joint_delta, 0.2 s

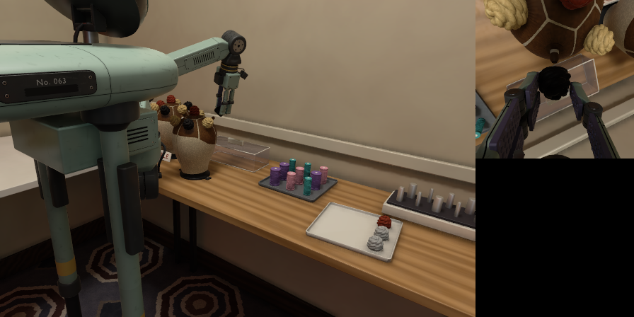R joints -56 117 76 75 84 110 -3, 774 188 265, 10 27 -96, 28 92 29, 37. Torso joints 580. Base. Camera -214 -633 518, 75 56 -34, 61 -79 3

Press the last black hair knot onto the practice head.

R483493497525499493492489 B500500500
